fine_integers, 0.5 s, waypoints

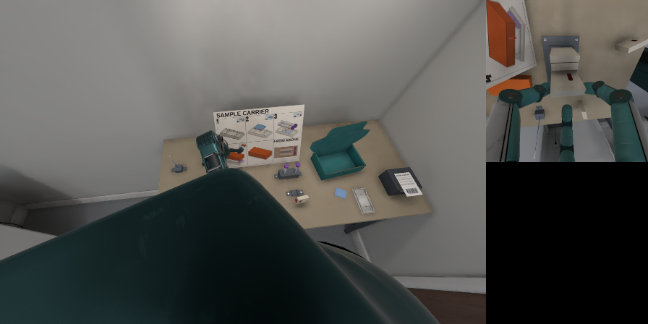R 134 474 932, -17 -7 -98, -74 -65 17, 45, tips 0 -35 152, 31 18 153, -18 10 148. Base. Head 64 60. Camera 59 60 1690, 22 45 -87, 90 -44 0
13408,47433,93189,27294,-12525,-1926,4483,0,-3540,15219,3106,1793,15256,-1808,1044,14832,0,0,0,11178,10473

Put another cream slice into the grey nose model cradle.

13610,47300,90383,27145,-12492,-1714,2993,0,-2423,14883,1798,789,14747,-1816,1041,14777,6,-1,1,11172,10474
